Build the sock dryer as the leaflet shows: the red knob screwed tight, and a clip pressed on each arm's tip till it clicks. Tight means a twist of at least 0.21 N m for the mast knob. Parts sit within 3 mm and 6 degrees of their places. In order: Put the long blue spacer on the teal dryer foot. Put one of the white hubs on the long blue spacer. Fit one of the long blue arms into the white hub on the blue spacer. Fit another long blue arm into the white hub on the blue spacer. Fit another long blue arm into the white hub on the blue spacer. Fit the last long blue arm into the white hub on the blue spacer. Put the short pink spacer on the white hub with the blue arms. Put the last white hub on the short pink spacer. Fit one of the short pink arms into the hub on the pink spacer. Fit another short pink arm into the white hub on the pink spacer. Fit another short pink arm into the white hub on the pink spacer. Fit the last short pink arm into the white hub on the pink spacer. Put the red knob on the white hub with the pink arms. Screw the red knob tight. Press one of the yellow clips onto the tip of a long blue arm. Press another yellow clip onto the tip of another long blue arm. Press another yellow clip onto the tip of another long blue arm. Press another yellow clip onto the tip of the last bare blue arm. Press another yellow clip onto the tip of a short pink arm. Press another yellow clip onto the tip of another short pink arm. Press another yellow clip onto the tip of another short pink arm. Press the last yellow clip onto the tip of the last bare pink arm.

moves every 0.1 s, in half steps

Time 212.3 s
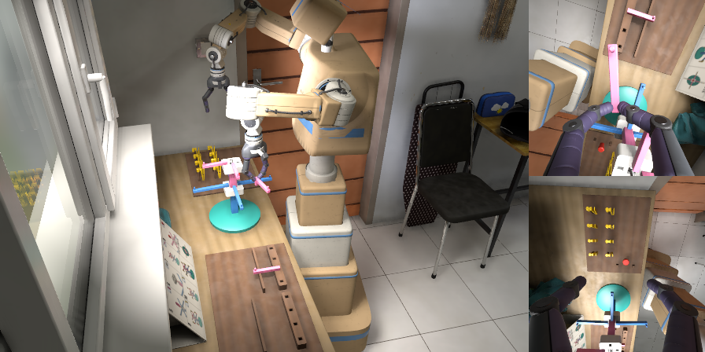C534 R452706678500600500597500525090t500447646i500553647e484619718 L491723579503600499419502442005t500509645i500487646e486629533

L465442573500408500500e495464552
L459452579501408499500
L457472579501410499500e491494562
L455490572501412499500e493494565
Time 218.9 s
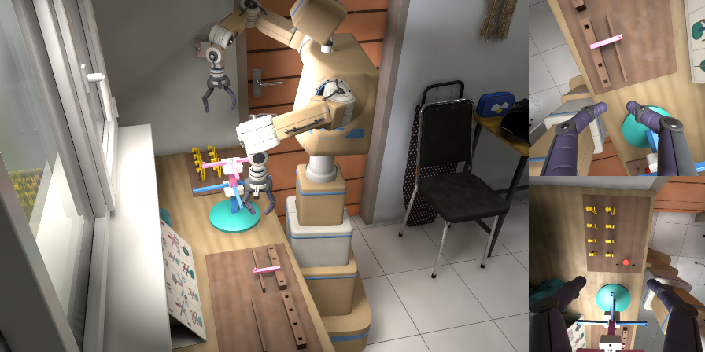C534 R452706678500600500597500525090t500447646i500553647e485619719 L496745549502600500401502513028t500522645i500478646e498642507

L536582420500596503500e572576430
L538578424500596503500e577564439
L541574430501600501500e580556447
L539564437501594501500e571540461
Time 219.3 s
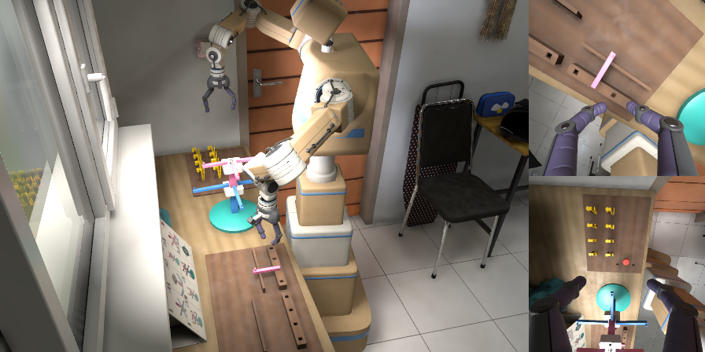C534 R452706678500600500597500525090t500447646i500553647e485619719 L503762533502600500432501573028t500522645i500478646e513656494

L540556444501588501500e565530467
L535544455503576503500e554518475
L527530468501558501500e538514485
L517516480500540503500e518504493
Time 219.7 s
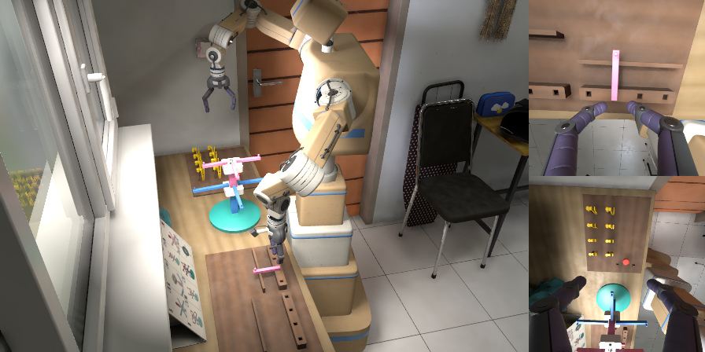C534 R452706678500600500597500525090t500447646i500553647e484619718 L509771524501600500474500596028t500522645i500478646e525661489

L510506490e509502497
L503500500501506501500
hold
L501496501500500500500
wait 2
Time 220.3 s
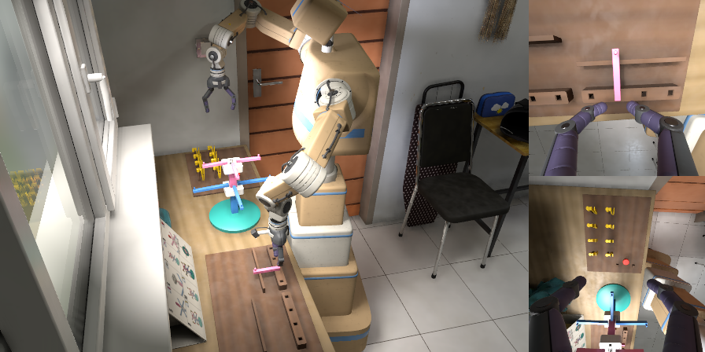C534 R452706678500600500597500525090t500447646i500553647e484619718 L510771523500600500479500598028t500522645i500478646e526661488

hold
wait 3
L501508504
L503520506
L503532506
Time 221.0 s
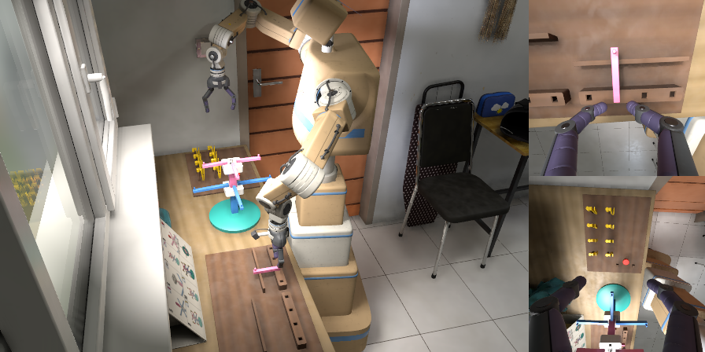C534 R452706678500600500597500525090t500447646i500553647e484619718 L510774524501600500479500598028t500522645i500478646e525663489

L501536504499500501500
L501534501
L501524501
L501510501
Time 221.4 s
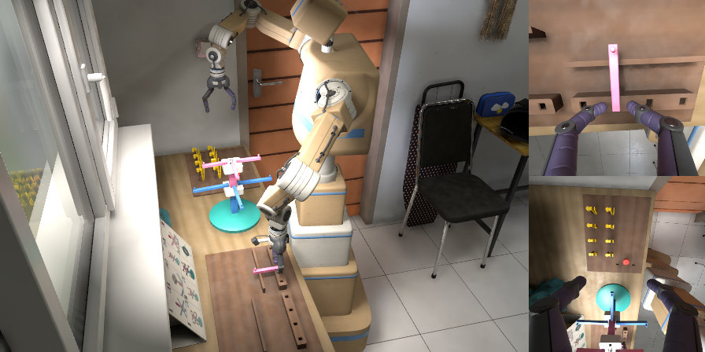C534 R452706678500600500597500525090t500447646i500553647e484619718 L510781524500600500479500598028t500522645i500478646e523667491

hold
hold
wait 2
L501498504
L501496504
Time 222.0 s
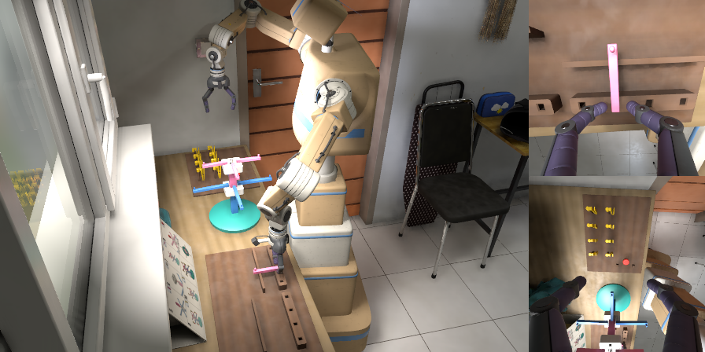C534 R452706678500600500597500525090t500447646i500553647e484619718 L510781524500600500479500598028t500522645i500478646e523667491

L501496504
hold
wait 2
Lt500496500i500504500
hold
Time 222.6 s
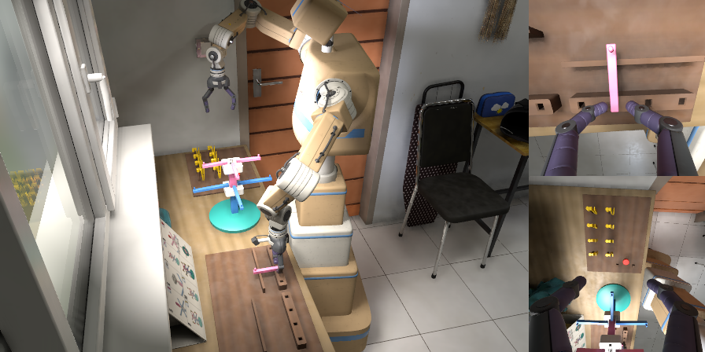C534 R452706678500600500597500525090t500447646i500553647e484619718 L510781525500600500479500598024t500520645i500480646e523667491

Li500504500
Lt500496500i500504500
Li500504500
Lt500496500i500504500
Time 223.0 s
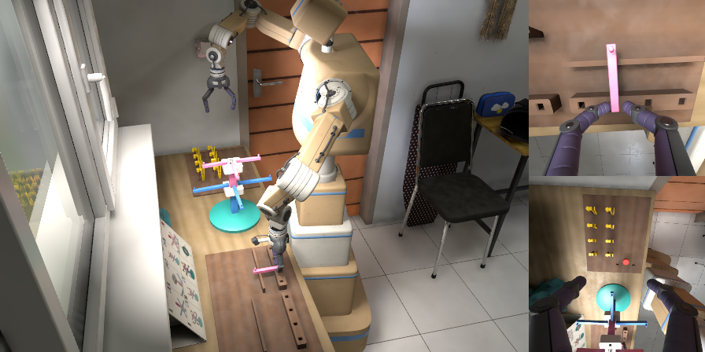C534 R452706678500600500597500525090t500447646i500553647e484619718 L510781525500600500479500598015t500516645i500484646e523667491

Lt500496500i500505500
Li500502500
Lt500496501i500499500
Lt500496501
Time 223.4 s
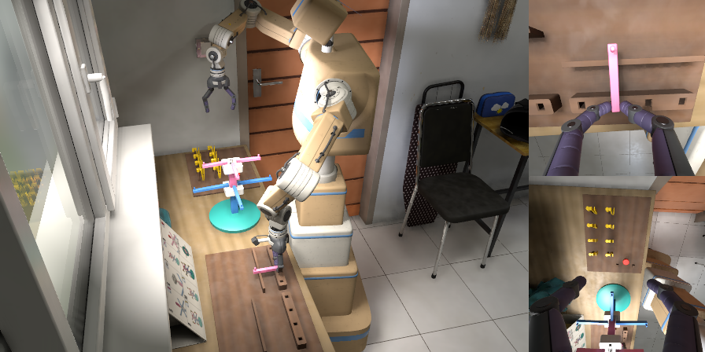C534 R452706678500600500597500525090t500447646i500553647e484619718 L510781525500600500479500598011t500512646i500485647e523667491

Lt500501500i500502499
Lt500490494i500522491
Lt500479487i500537479
Lt500470480i500544468
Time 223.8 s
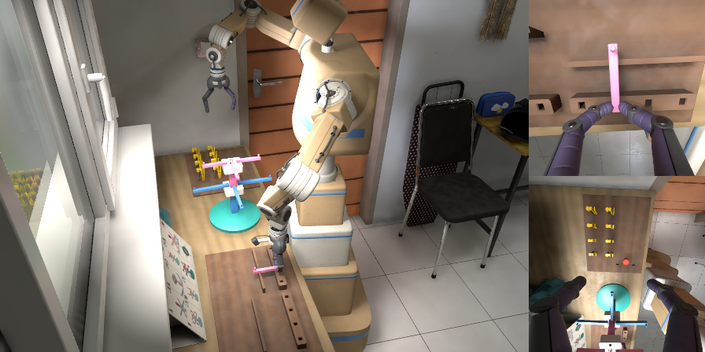C534 R452706678500600500597500525090t500447646i500553647e484619718 L510781524500600500479500598006t500510645i500488646e523667491

L501490501t500471481i500543469
L500478503
L500470503t500472482
L503468503
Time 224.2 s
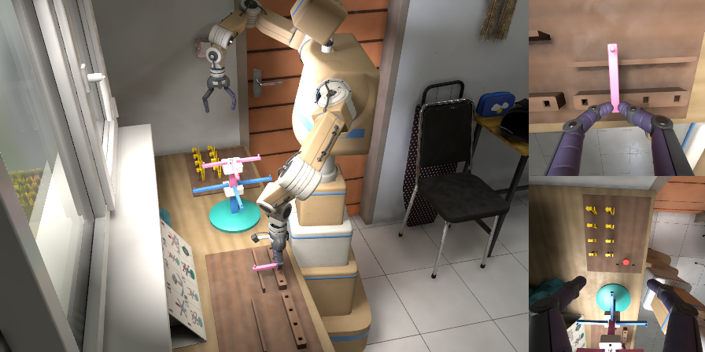C534 R452706678500600500597500525090t500447646i500553647e484619718 L510777524500600500479500598005t500509644i500488646e524666490

L503466503
L501464501
L499464501500502500500
L496460504500506500500
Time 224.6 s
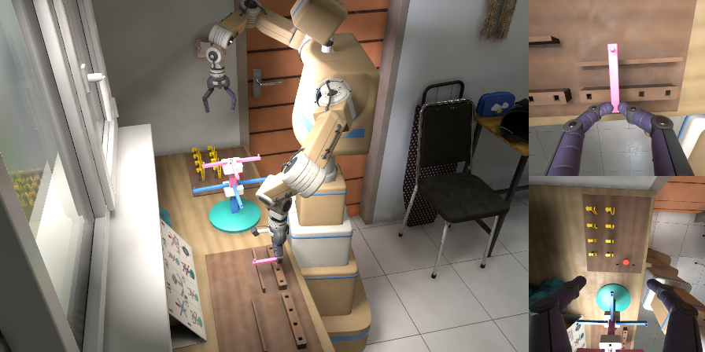C534 R452706678500600500597500525090t500447646i500553647e484619718 L510770525500600500480500598005t500509644i500488646e526662488

L484450513500514500500
L470436524499524499500
L456424538497534500500
L443412550499544501500e435456527
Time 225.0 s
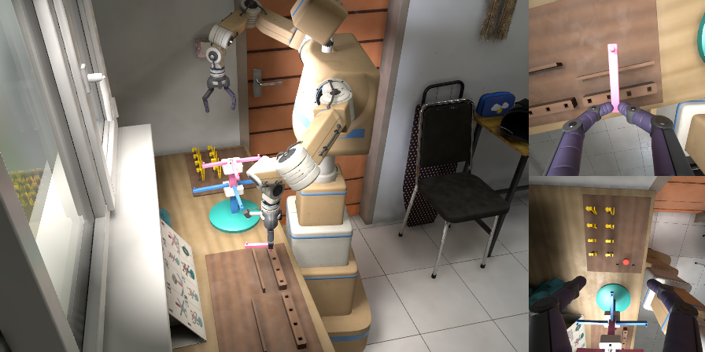C534 R452706678500600500597500525090t500447646i500553647e484619718 L502756530499600500499500600005t500509644i500488646e522656489

L438410554499548501500
L437408559497550500500
L438412566497550500500
L438412571497550500500
